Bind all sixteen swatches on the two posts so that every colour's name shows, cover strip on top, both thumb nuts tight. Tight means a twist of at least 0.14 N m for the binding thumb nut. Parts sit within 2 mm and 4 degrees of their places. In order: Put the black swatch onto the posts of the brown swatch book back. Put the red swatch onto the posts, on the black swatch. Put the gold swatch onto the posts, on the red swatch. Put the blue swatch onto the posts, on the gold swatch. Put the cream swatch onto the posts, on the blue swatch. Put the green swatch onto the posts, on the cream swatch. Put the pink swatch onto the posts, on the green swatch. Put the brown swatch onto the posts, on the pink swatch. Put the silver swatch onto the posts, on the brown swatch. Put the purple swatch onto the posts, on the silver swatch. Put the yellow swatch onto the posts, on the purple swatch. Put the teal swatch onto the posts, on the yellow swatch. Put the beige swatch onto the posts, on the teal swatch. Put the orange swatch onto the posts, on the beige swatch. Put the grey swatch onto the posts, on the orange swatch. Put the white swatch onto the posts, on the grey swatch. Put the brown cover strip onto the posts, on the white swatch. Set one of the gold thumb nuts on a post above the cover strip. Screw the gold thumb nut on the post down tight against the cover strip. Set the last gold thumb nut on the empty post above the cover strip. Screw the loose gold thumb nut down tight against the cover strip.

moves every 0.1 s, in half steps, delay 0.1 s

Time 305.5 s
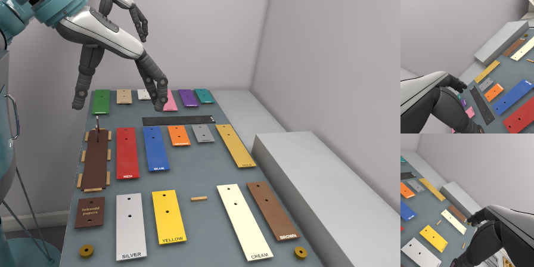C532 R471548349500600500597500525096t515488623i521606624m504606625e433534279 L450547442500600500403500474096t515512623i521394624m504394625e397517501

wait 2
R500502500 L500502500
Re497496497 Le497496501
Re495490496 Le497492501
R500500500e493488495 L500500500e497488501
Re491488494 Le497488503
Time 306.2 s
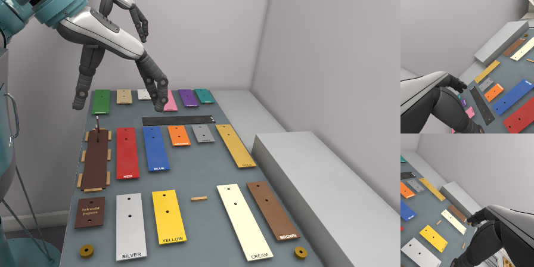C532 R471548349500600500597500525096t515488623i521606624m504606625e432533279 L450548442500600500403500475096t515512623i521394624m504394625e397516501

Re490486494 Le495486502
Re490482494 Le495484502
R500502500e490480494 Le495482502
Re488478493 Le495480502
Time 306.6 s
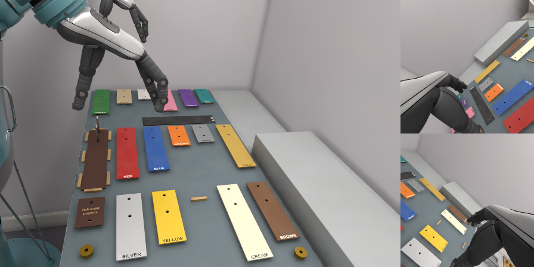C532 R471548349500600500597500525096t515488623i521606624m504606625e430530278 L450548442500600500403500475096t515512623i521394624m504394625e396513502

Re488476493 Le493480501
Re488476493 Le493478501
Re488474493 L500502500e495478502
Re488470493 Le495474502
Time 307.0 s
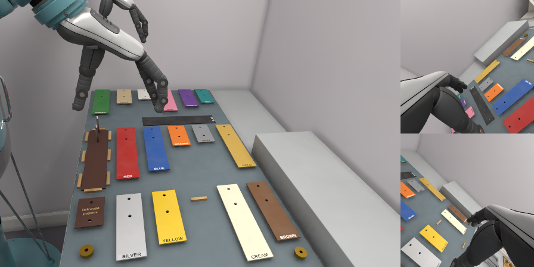C532 R472549349500600500597500525096t515488623i521606624m504606625e428525276 L450548442500600500403500475096t515512623i521394624m504394625e395509502

Re488468493 Le494474500
Re487470495 Le496476500
Re489470496 Le496476500
Re489468496 Le496474500
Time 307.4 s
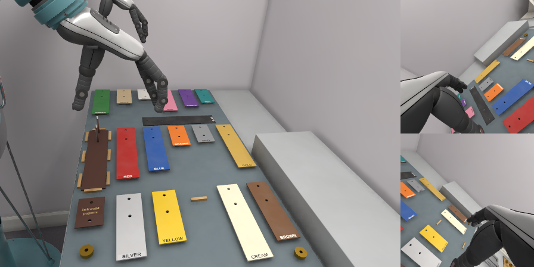C532 R471549349500600500597500525096t515488623i521606624m504606625e425518275 L450548442500600500403500475096t515512623i521394624m504394625e394503502

Re489468496 Le496474499
Re491470496 Le496476499
R500500500e493472497 Le496478499
Re494476498 L500500500e498482499
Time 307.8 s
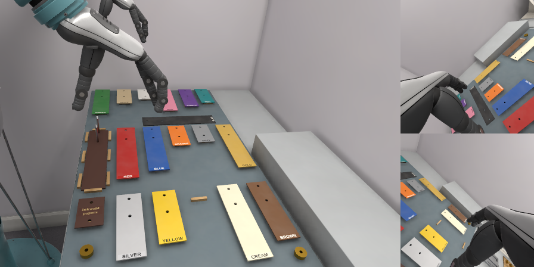C532 R471549349500600500597500525096t515488623i521606624m504606625e423511274 L450548442500600500403500474096t515512623i521394624m504394625e393498502

R500498500e494474498 Le498480499
Re494470498 Le499476497
Re494466500 Le499476497
Re494466500 L500500500e499476497
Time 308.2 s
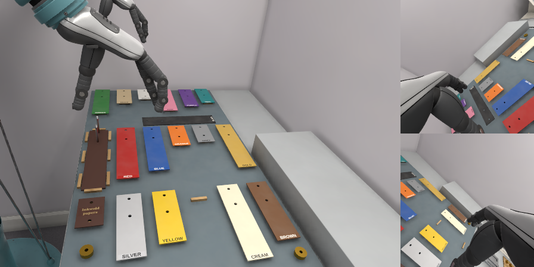C532 R471548349500600500597500525096t515488623i521606624m504606625e422505273 L450548442500600500403500474096t515512623i521394624m504394625e392493501

R500500500e496472500 Le499478497
Re497478501 Le498482499
Re498484499 L500498500e498486499
R500498500e498486499 Le501492498
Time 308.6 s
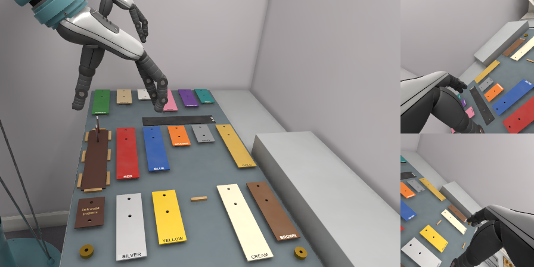C532 R471548349500600500597500525096t515488623i521606624m504606625e421499274 L450548442500600500403500475096t515512623i521394624m504394625e392489501

Re498488499
hold
hold
hold
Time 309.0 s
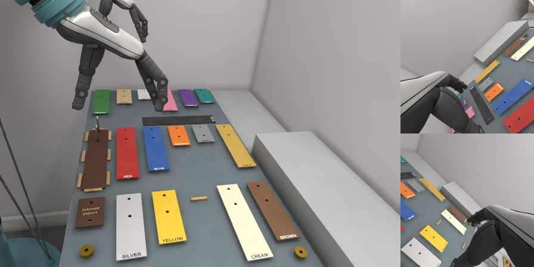C532 R471548349500600500597500525096t515488623i521606624m504606625e421497274 L450548442500600500403500475096t515512623i521394624m504394625e392487501

hold
Re500494500 Le501494498
hold
hold
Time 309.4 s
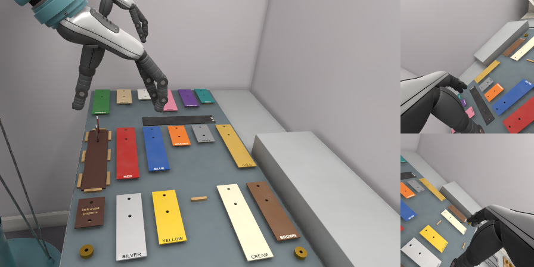C532 R471548349500600500597500525096t515488623i521606624m504606625e421497274 L450548442500600500403500475096t515512623i521394624m504394625e392487501

R493510508t500501500i500499500m500499500
R486518518t500506501i500494501m500493500
R478530528t500511501i500489501m500488500
R471538534t500515501i500486501m500488500
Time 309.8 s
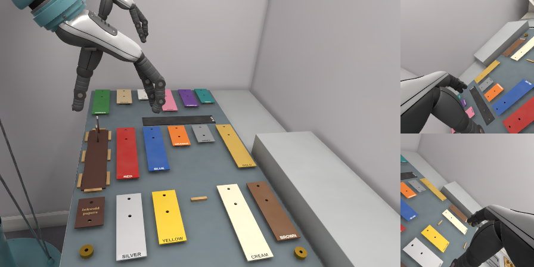C532 R470550350500600500597500525096t515490624i521603625m504604625e422497275 L450548442500600500403500475096t515512623i521394624m504394625e392487500

R463548543t500512500i500488500m500488500
R458556550t500505500i500497500m500498500
R454562555t501519500i500488500m500493500e543520548
R453564557t500503500i500499500m500499500
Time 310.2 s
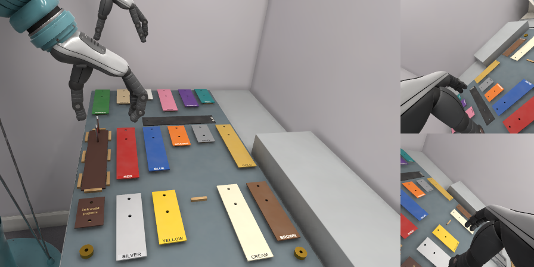C532 R463560359500600500597500525069t515505624i521588626m504590625e428500281 L450548442500600500403500475096t515512623i521394624m504394625e392487500

R457560554t500513499i500493500m500495500
R458556550t499493500i500504500m500499500
R464548541
R471540534
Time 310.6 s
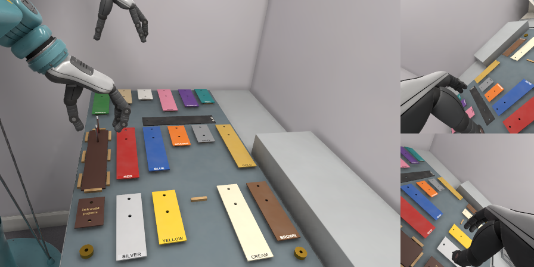C532 R453573371500600500597500525054t515515624i521583626m504586625e437507293 L450547442500600500403500475096t515512623i521394624m504394625e392487501

R479528526
R486520518
R494510509
hold
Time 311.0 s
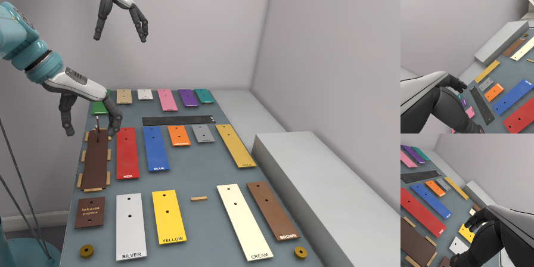C532 R448580377500600500597500525064t515507625i521587626m504587625e440513301 L450548442500600500403500475096t515512623i521394624m504394625e392487501

hold
hold
L499500497
L499502493500504500500
L497506486500508500500e504512500
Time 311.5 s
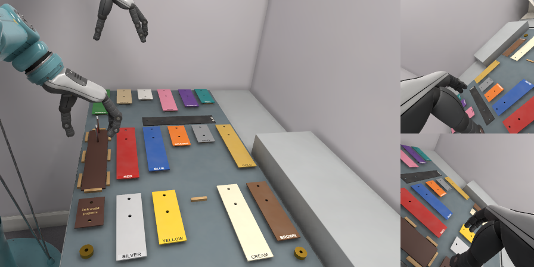C532 R448580377500600500597500525064t515507625i521587626m504587625e440513301 L450548442500600500403500475096t515512623i521394624m504394625e392487500

L496510479498510499500e509524499
Re502494501 L494514472498514499500e510536497
L494516467498516499500e512548496
L492514462496518499500e510554497
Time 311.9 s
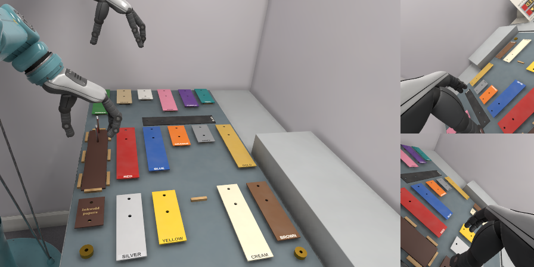C532 R448580377500600500597500525064t515507625i521587626m504587625e440513301 L449550437500600499401500484096t515512623i521394624m504394625e394492500

L490516459496520499500e508562497
L490514459495520496500e504570495
R498502499 L488516461493520495500e500578494
L489512463491518494500e497580492
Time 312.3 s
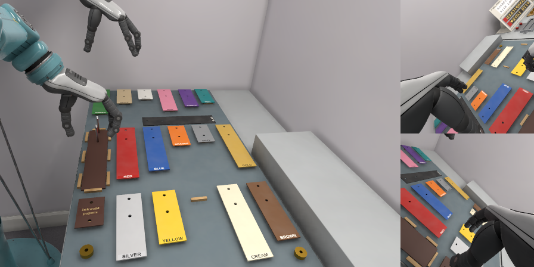C532 R448580377500600500597500525064t515507625i521587626m504587625e440512302 L447553428502600496400502498096t515512623i521394624m504394625e396505499

L490510470492514493500e489588489
L492510477492512493500e482592486
L493510486492508493500e474594485
L494512498492504493500e467594485
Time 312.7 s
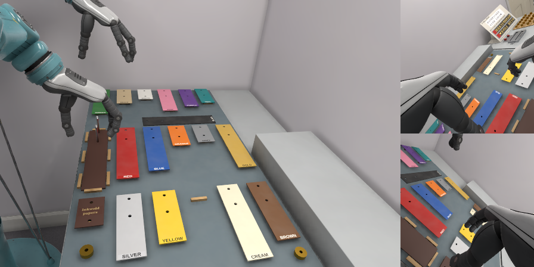C532 R448580377500600500597500525064t515507625i521587626m504587625e440512301 L445555422506599490401507508096t515512623i521394624m504394625e394523497

L496516511494498493500e457592483
L495520524496494494500e449588482
L493522534497490497500e444582479
L489528543499488497500e440576478
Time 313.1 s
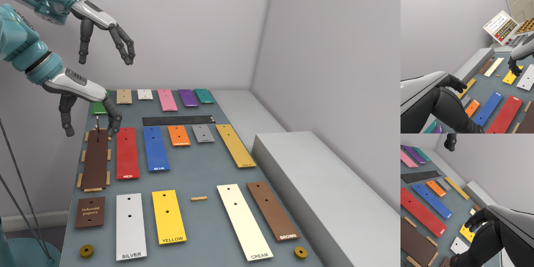C532 R448580377500600500597500525064t515507625i521587626m504587625e440512301 L444559425511598485401512506096t515512623i521394624m504394625e385543493

L487532553502486501500e435568478
L482538560503482503500e434560477
L477540562507482505500e432552477
L472544564508482507500e434546477
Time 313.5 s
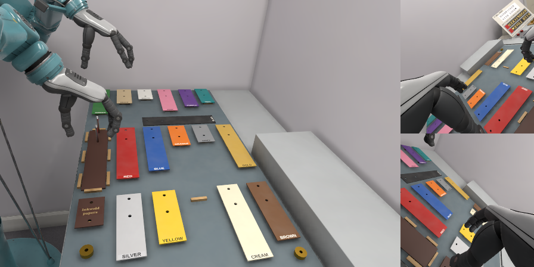C532 R448580377500600500597500525064t515507625i521587626m504587625e440513301 L440566437511599487401510494096t515512623i521394624m504394625e371558489

L468542563508482507500e437538479
L465540559510482508500e441530480
L465536555509484510500e447522483
L468532547509488510500e454516486
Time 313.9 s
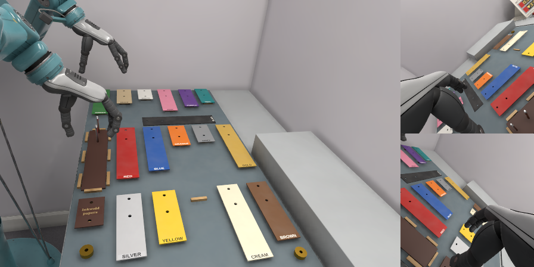C532 R448580377500600500597500525064t515507625i521587626m504587625e440513301 L433575450506600494402505482096t515512623i521394624m504394625e357566484

L472526538508490507500e464512488
L477520530506492507500e473510491
L483514521504494506500e483506493
L491506511e491502496
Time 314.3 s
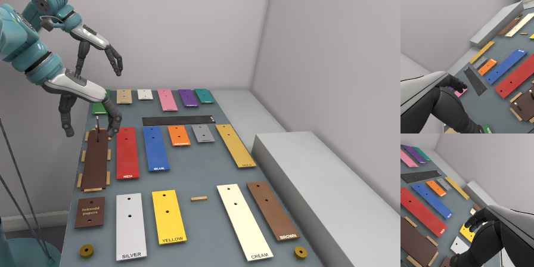C532 R448581377500600500597500525064t515507625i521587626m504587625e440513301 L427580458501600499403500475096t515512623i521394624m504394625e348569482

L497502503
hold
hold
B501498500
B508491499
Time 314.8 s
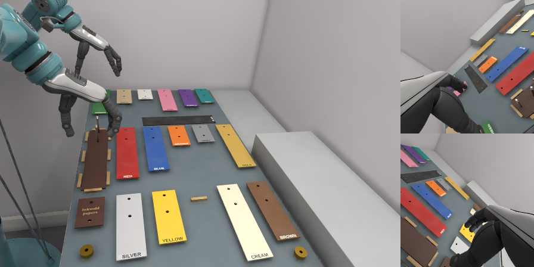C532 R448580377500600500597500525064t515507625i521587626m504587625e440513302 L427580459500600500403500475096t515512623i521394624m504394625e347569481

B518480498
B525472497
B525472497
B517481498
